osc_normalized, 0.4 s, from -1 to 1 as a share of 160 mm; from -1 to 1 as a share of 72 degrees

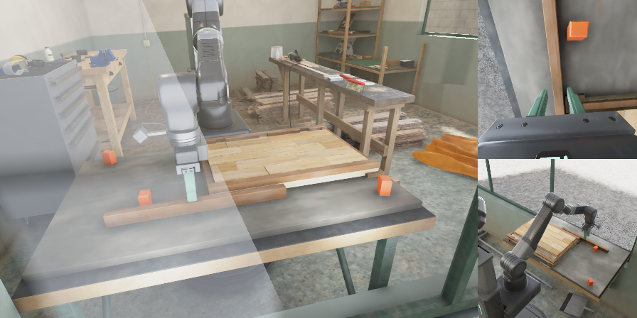R 688 -150 864, 0 -1 -100, -100 1 0, 38. Base. Camera 1297 -157 1226, -88 18 -43, 22 97 -5

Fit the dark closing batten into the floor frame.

[-0.001, 0.079, -0.119, 0.003, 0.002, 0.000, 0.30, 0.000, 0.000, 0.000]
